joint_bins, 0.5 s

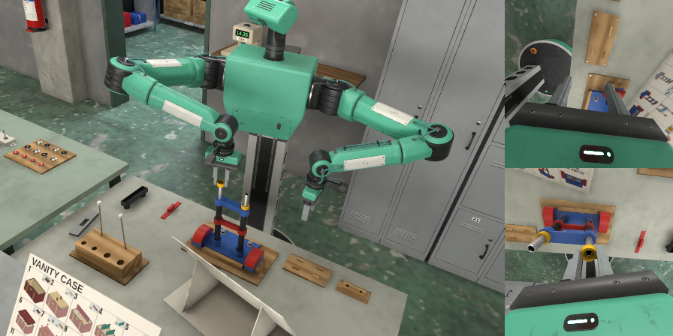R joints 103 26 -106 118 -85 75 87, 454 -50 329, 0 0 -100, 5 -100 0, 26. L joints 92 63 -113 135 75 -74 -28, 387 259 241, 0 -1 -100, 98 -21 0, 60. Torso joints 715. Base. Camera 1537 269 1141, -82 -16 -55, -26 96 10

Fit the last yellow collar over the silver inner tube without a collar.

114 125 118 126 109 119 132 3 128 128 128 128 128 128 128 139 128 128 128 128
